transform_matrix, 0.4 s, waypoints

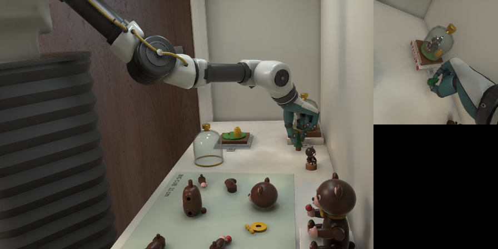R 554 -474 35, 0 0 -100, 98 -18 0, 6, tips 15 32 123, 16 62 124, 6 44 65, -10 40 58, -21 41 53. Base. Camera -344 -1028 371, 64 73 -25, 73 -67 -9
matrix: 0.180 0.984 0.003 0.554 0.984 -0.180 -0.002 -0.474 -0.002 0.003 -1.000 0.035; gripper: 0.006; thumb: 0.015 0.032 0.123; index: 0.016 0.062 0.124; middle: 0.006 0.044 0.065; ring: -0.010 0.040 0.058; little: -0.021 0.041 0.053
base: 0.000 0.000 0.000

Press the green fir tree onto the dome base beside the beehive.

matrix: 0.180 0.984 0.003 0.550 0.984 -0.180 -0.002 -0.443 -0.002 0.003 -1.000 0.055; gripper: 0.000; thumb: 0.016 0.046 0.119; index: 0.017 0.049 0.121; middle: 0.007 0.045 0.063; ring: -0.010 0.042 0.056; little: -0.021 0.041 0.052
